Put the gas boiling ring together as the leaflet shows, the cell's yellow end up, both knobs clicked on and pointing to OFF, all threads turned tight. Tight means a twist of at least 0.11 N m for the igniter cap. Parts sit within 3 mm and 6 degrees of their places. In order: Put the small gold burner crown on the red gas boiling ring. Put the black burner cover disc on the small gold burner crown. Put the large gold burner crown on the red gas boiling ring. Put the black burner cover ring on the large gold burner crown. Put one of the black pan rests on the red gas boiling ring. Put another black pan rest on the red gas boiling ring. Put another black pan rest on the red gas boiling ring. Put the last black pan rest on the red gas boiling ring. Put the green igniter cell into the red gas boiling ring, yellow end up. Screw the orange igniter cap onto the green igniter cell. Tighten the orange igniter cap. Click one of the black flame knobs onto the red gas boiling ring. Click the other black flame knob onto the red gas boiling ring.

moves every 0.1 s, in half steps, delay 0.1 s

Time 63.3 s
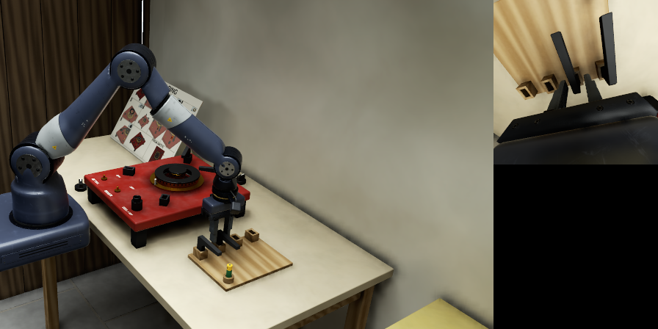C524 R502707578499600502421500439034e440591579

hold
hold
hold
hold
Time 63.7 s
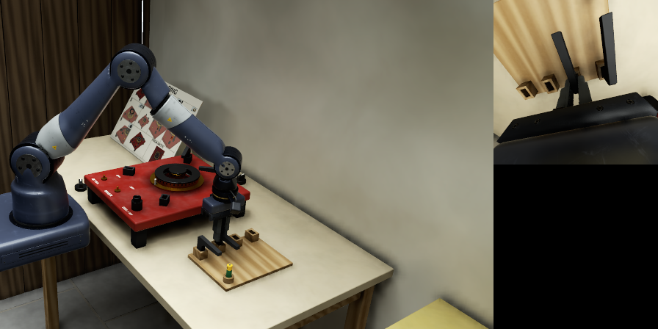C524 R502707578499600502421500439012e440591579

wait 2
R498484500
R498466500
R495434503500496500500
R488412511500492500500
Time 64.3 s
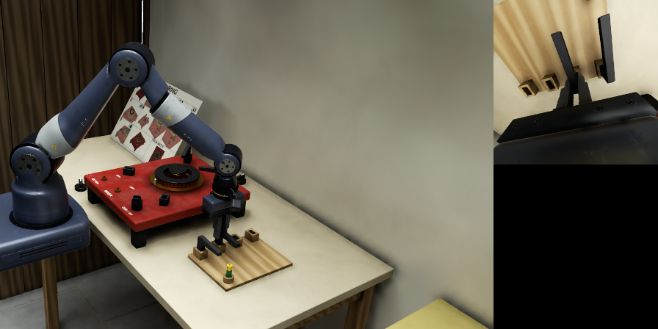C524 R502704578499600502421500439012e439590579

R471402527500486498500
R450408545500482498500
R433426561500478500500
R423442569500476500500
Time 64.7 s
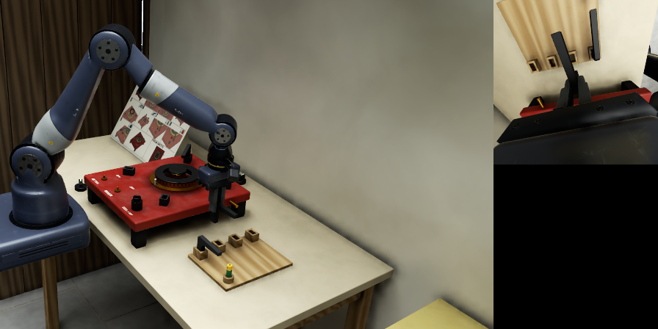C524 R496684584500600502427501431012e425580582

R416458575500476500500
R412472580500474500500
R411480582500472500500
R410484580500474500500
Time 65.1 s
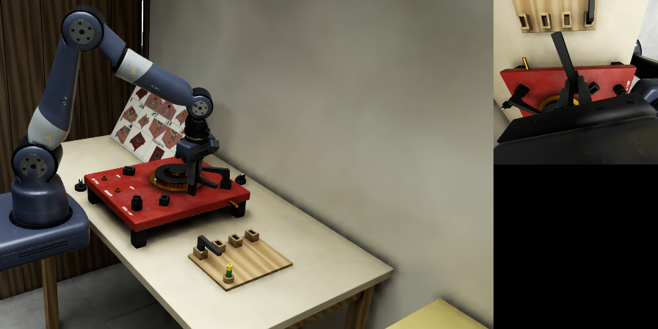C524 R478675600500600501442501419012e407572587

R411488582500474500500
R409490582500472500500
R409490582500472500500
R411488582500474500500
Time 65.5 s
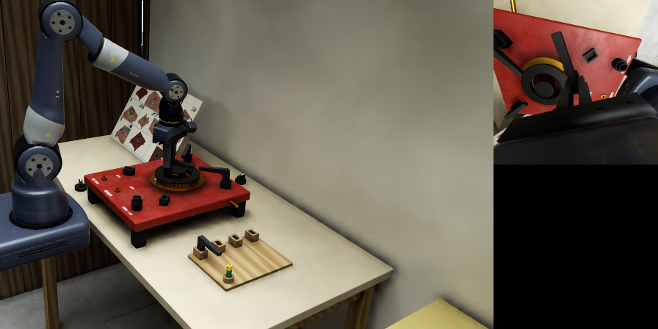C524 R458672618500600500460500409012e393568589

R411490582502476500500
R411494582502478500500
R411508582500478500500
R418524576500480502500
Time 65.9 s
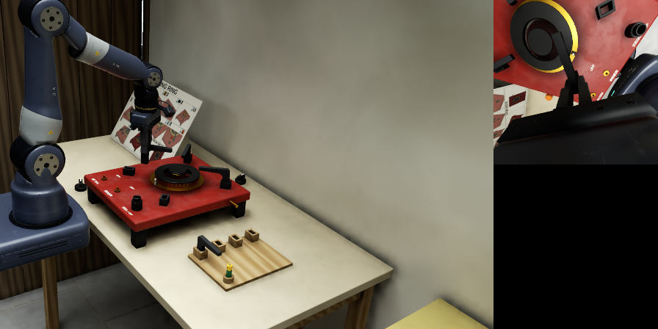C524 R439670636501600500477501403012e385567588

R449540548500488502500
R479544519502494502500
R497530505
hold
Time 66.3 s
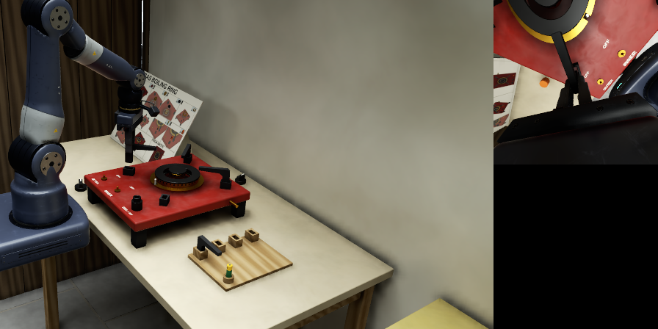C524 R427678647500600500487500401012e387568593

hold
R500498498
hold
R500502498500500498500
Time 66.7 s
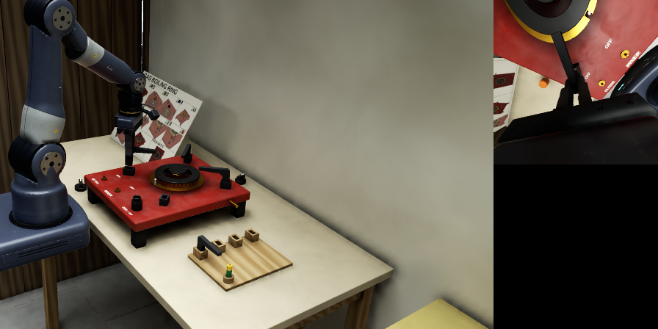C524 R427679647500600501487501401012e387568594

R502508500
R502518500
R502526498
R500528498
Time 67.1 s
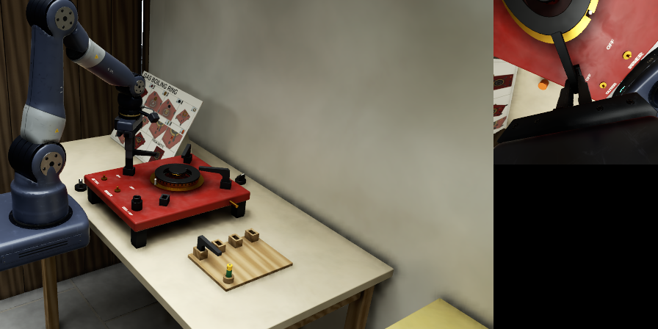C524 R427682647501600500487501401012e388569595

R500526498
R500516498
hold
hold
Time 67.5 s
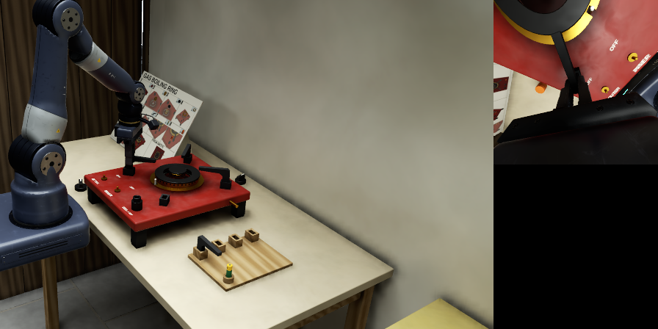C524 R427687647501600501487501401012e391569598

R500500498500498500514
hold
R500500500500500500500
hold
R500486498
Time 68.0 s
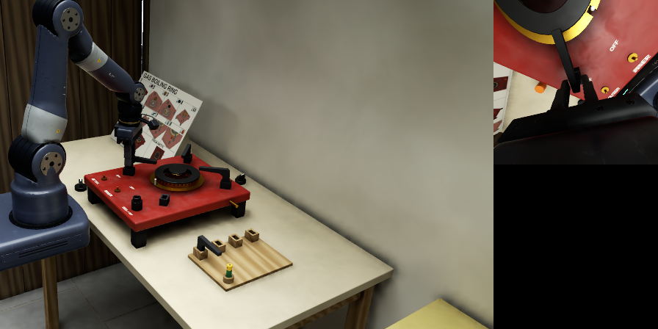C524 R427687647501600501488501401026e391569599

R500460498500502500500
R513444483500506500508
R536442456500512500500
R557458429500518500500
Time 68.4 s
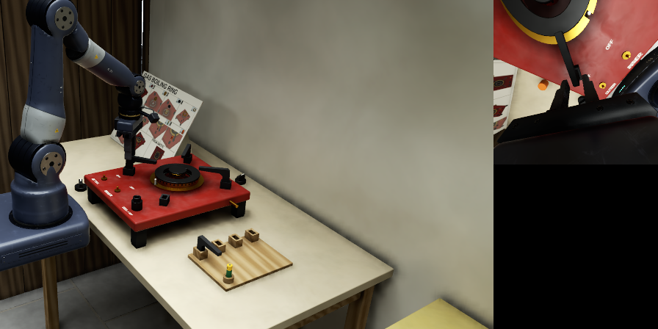C524 R428680646501600501486501401032e387568594

R568482416500522500500
R574500407500526502500
R576510406500526500500
R576512406500526500500
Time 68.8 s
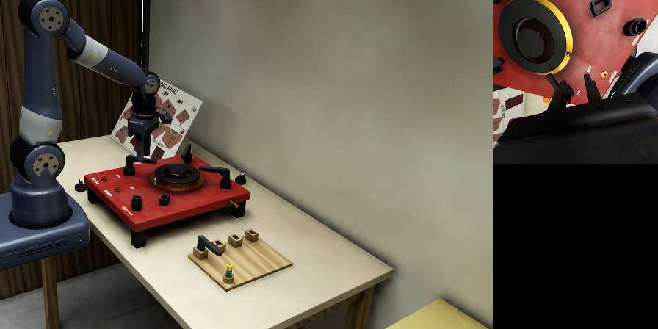C524 R442675629500600501470501405034e386568588

R574512407498528500500
R576514406498528500500
R576514406498528500500
R576512404498528500500
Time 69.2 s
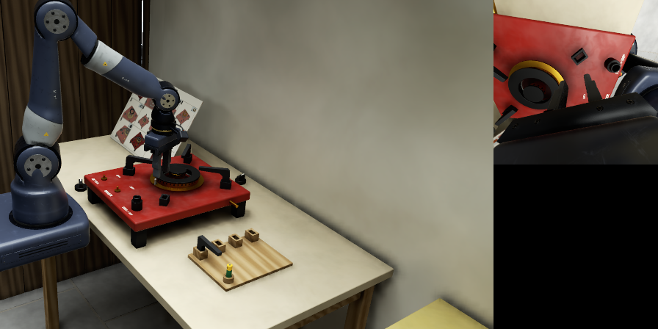C524 R458677608499600502451501413034e394569587

R576512404500528500500
R574514407500528500500
R576516406498526498500
R573524411498524498500
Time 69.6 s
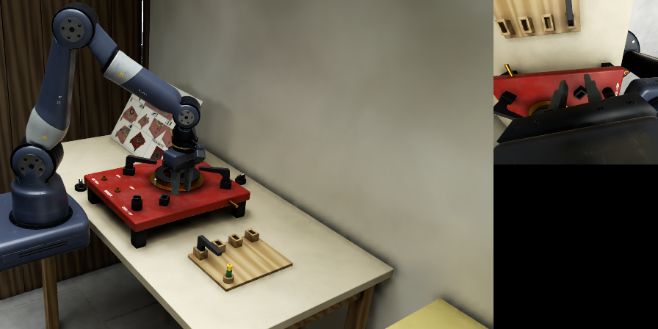C524 R477680585499600502432501427034e411573582

R570540414498522500500
R555550431500518500500
R528554466500510500500
R508542490
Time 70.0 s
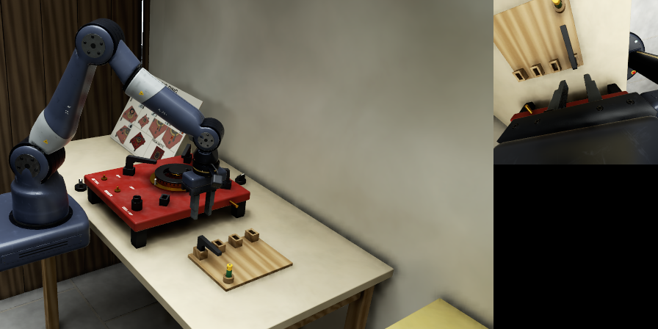C524 R489687570498600503422500437034e422579577

hold
hold
R498500500
hold
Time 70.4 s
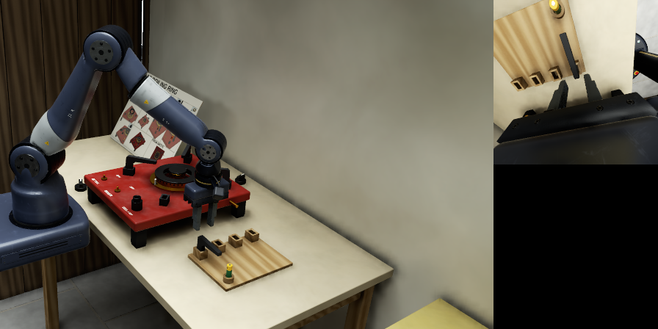C524 R490693568499600502421500438034e426581576

R500512500
R498536500500502498500
R498548500
R500542500
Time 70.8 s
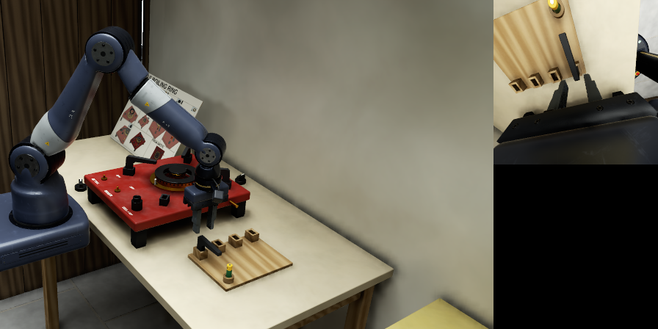C524 R490698568499600502421501439034e429583575

R500536500
R498534500
R498526500
hold
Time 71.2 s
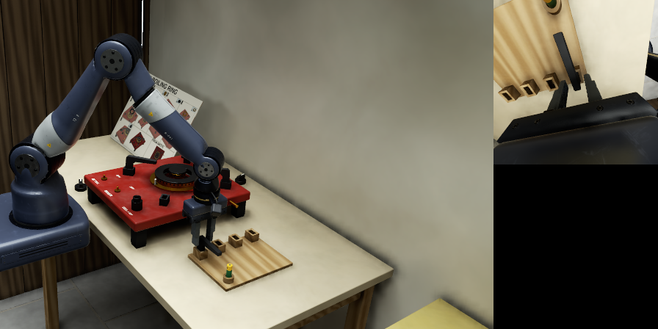C524 R490705568499600502421501439034e433586575

R498502500
R498500500500500500466
hold
R500498500
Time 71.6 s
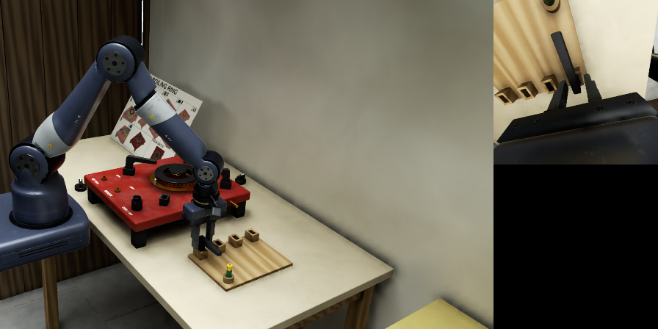C524 R490707568499600502421501439030e434586575

hold
hold
hold
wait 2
R498484500
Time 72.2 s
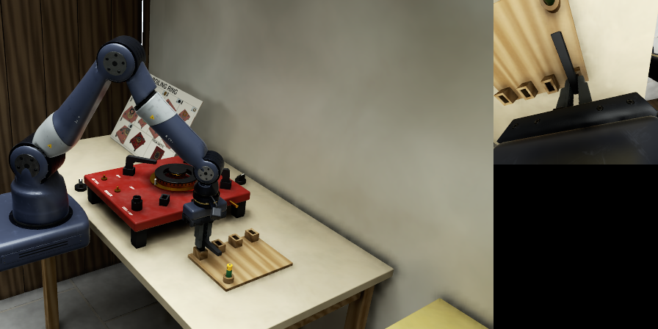C524 R490707568499600502421501439012e434586575

R498466502500496500500
R493442508500480500500
R485426515500458498500
R472428530502432498500
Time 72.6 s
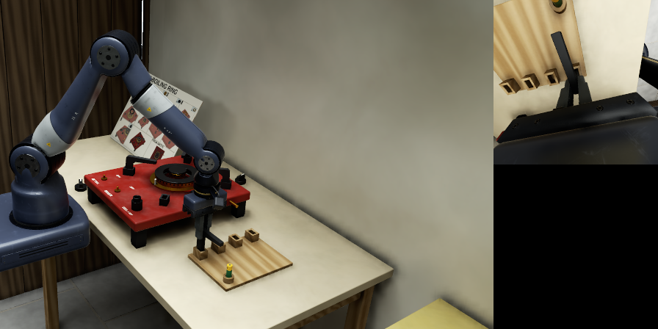C524 R490698570499600502428501431012e430583576

R463440540500416498500
R462452545500412498500
R459458547500408500500
R460464545500410500500
